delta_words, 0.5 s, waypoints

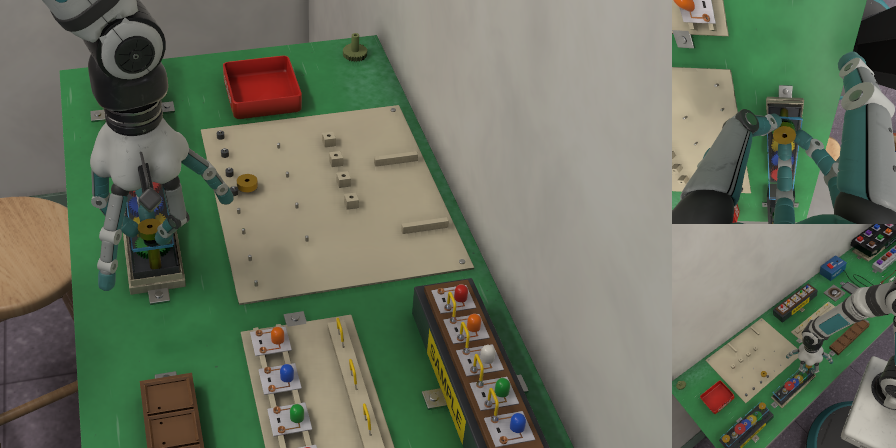R -206 820 923, 0 100 0, -78 0 63, 23, tips 0 -19 147, 92 -30 144, 13 16 146, -11 17 147, -93 -30 143. Base. Camera 904, 1 66 75, 100 -1 0

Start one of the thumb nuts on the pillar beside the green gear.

R left 1 down 1 cw 62 close 15t500508497i497501502m494496497r503493496l503501502
